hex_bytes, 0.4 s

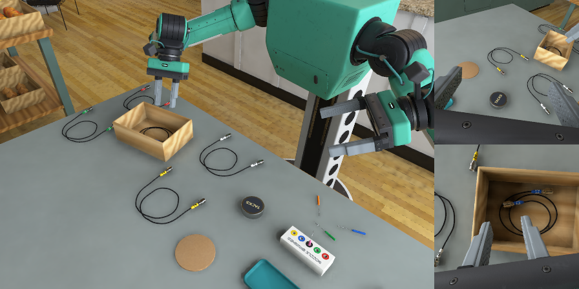R -156 507 792, -14 90 -42, -95 0 31, 37. L 214 371 479, -92 37 12, 13 1 99, 110. Camera 640, 0 65 76, 100 1 0

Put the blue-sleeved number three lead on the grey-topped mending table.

6EB78FAED7F35B67FCA9F800800800800800800000
